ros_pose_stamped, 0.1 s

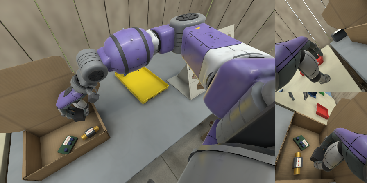R 464 -58 893, 1 0 -100, 57 82 0, 30, tips 16 23 124, 21 68 125, 4 68 125, -12 67 122. L 438 319 841, 54 -18 -82, -78 25 -57, 60, tips 15 -9 124, 22 -84 126, 4 -84 125, -13 -85 122. Base. Head -46 48. Camera 154 -57 1265, 46 -48 -75, -72 -69 0
right_pose: {position: {x: 0.4642, y: -0.0579, z: 0.8925}, orientation: {x: 0.296, y: 0.955, z: 0.000, w: 0.005}}
right_gripper: {position: 0.0300}
right_thumb: {thumb_x: 0.0160, thumb_y: 0.0229, thumb_z: 0.1243}
right_index: {index_x: 0.0207, index_y: 0.0678, index_z: 0.1255}
right_middle: {middle_x: 0.0040, middle_y: 0.0679, middle_z: 0.1249}
right_ring: {ring_x: -0.0124, ring_y: 0.0674, ring_z: 0.1218}
left_pose: {position: {x: 0.4381, y: 0.3193, z: 0.8414}, orientation: {x: -0.561, y: 0.772, z: -0.243, w: 0.176}}
left_gripper: {position: 0.0601}
left_thumb: {thumb_x: 0.0153, thumb_y: -0.0093, thumb_z: 0.1244}
left_index: {index_x: 0.0216, index_y: -0.0845, index_z: 0.1256}
left_middle: {middle_x: 0.0038, middle_y: -0.0843, middle_z: 0.1254}
left_ring: {ring_x: -0.0128, ring_y: -0.0852, ring_z: 0.1218}
base: {forward: 0.0000, left: 0.0000, turn_left: 0.000}
head: {pan: -0.805, tilt: 0.843}

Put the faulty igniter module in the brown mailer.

right_pose: {position: {x: 0.4772, y: -0.0354, z: 0.8865}, orientation: {x: 0.233, y: 0.972, z: 0.002, w: 0.002}}
right_gripper: {position: 0.0151}
right_thumb: {thumb_x: 0.0164, thumb_y: 0.0538, thumb_z: 0.1134}
right_index: {index_x: 0.0199, index_y: 0.0495, index_z: 0.1195}
right_middle: {middle_x: 0.0043, middle_y: 0.0600, middle_z: 0.1222}
right_ring: {ring_x: -0.0119, ring_y: 0.0636, ring_z: 0.1208}
left_gripper: {position: 0.0606}
left_thumb: {thumb_x: 0.0153, thumb_y: -0.0094, thumb_z: 0.1244}
left_index: {index_x: 0.0215, index_y: -0.0847, index_z: 0.1256}
left_middle: {middle_x: 0.0037, middle_y: -0.0842, middle_z: 0.1254}
left_ring: {ring_x: -0.0128, ring_y: -0.0861, ring_z: 0.1218}
base: {forward: -0.0002, left: 0.0001, turn_left: 0.000}
